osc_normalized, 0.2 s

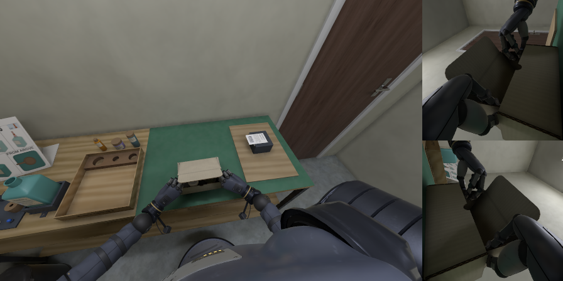R 408 -184 99, 93 14 -33, 13 73 67, 2, tips 11 33 123, 22 44 124, 6 55 126, -10 42 56, -22 42 51. L 447 -2 99, 79 -52 -32, 19 71 -68, 2, tips 12 -35 123, 23 -47 125, 6 -56 126, -10 -43 56, -22 -42 51. Base. Camera 122 -28 726, 61 -24 -76, -37 -93 0

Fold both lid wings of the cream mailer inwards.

[-0.017, 0.003, 0.000, 0.000, 0.000, 0.000, 0.89, -0.011, -0.035, 0.003, 0.006, 0.028, 0.006, 0.001, 0.036, 0.010, 0.000, 0.000, 0.000, 0.000, 0.000, 0.000, -0.014, 0.002, 0.000, 0.000, 0.000, 0.000, 0.96, -0.011, 0.031, 0.004, 0.001, -0.027, 0.005, 0.002, -0.035, 0.008, 0.000, 0.000, 0.000, 0.000, 0.000, 0.000, 0.000, 0.000, 0.000]
